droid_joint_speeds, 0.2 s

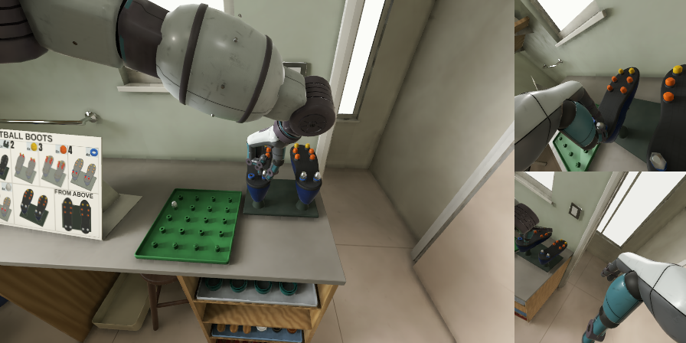R joints 105 82 -17 124 -84 109 -142, 469 -434 469, 0 0 -100, 100 0 0, 119, tips 21 -14 152, 30 130 154, 6 130 155. L joints 149 17 -116 107 84 -94 135, 709 8 174, 1 2 -100, -61 -79 -2, 2, tips 21 -41 153, 24 -72 154, 9 -54 89. Torso joints 369. Base. Head 3 36. Camera 243 4 514, 81 4 -59, 5 -100 0

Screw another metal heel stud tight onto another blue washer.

[-0.01, 0.01, 0.00, -0.01, 0.00, -0.01, -0.01, 0.00, 0.000, 0.000, 0.000, 0.000, 0.000, 0.000, 0.000, 0.000, 0.000, 0.06, 0.51, -0.03, 0.51, -0.85, 0.99, -1.55, 1.00, -0.002, -0.008, 0.004, 0.000, 0.000, 0.000, 0.000, 0.000, -0.009, -0.001, 0.000, 0.000, 0.00, 0.00, 0.00]
